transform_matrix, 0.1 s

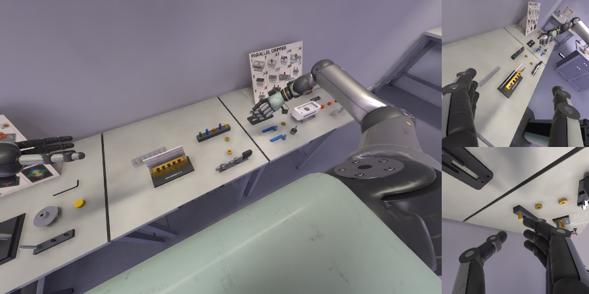R 570 -448 140, 38 62 -68, -84 54 2, 28, tips 0 -24 145, 23 22 147, 0 22 147, -23 22 147. L 510 246 308, 25 -81 -52, -78 -49 39, 126, tips 0 76 145, 23 -74 147, 0 -74 147, -23 -74 147. Base. Camera 119 -32 653, 52 -25 -82, -43 -90 0
right matrix: -0.374 -0.844 0.384 0.570 -0.569 0.536 0.624 -0.448 -0.732 0.015 -0.681 0.140; gripper: 0.028; thumb: 0.000 -0.024 0.145; index: 0.023 0.022 0.147; middle: 0.000 0.022 0.147; ring: -0.023 0.022 0.147
left matrix: 0.571 -0.782 0.251 0.510 -0.313 -0.490 -0.813 0.246 0.759 0.386 -0.525 0.308; gripper: 0.126; thumb: 0.000 0.076 0.145; index: 0.023 -0.074 0.147; middle: 0.000 -0.074 0.147; ring: -0.023 -0.074 0.147
base: 0.000 0.000 0.000

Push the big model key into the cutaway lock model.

right matrix: -0.330 -0.909 0.254 0.554 -0.660 0.415 0.626 -0.426 -0.675 0.039 -0.737 0.133; gripper: 0.029
left matrix: 0.571 -0.782 0.251 0.510 -0.312 -0.489 -0.815 0.247 0.760 0.387 -0.523 0.308
